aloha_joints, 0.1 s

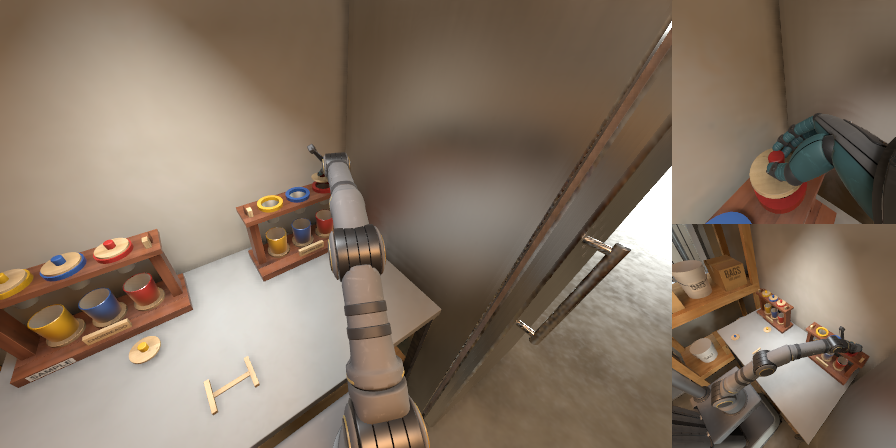R joints 23 46 -6 48 2 26 66, 709 -286 299, 73 21 -65, 28 -96 1, 15, tips 13 25 104, 20 52 105, 6 53 105. Torso joints 586. Base. Camera 13 111 711, 66 -42 -62, -54 -84 0
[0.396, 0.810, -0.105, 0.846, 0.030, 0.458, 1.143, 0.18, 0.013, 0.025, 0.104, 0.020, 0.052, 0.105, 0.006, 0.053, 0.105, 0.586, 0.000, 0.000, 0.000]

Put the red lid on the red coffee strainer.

[0.389, 0.841, -0.126, 0.837, 0.027, 0.433, 1.169, 0.00, 0.015, 0.032, 0.102, 0.019, 0.046, 0.103, 0.006, 0.049, 0.103, 0.586, 0.000, 0.000, 0.000]
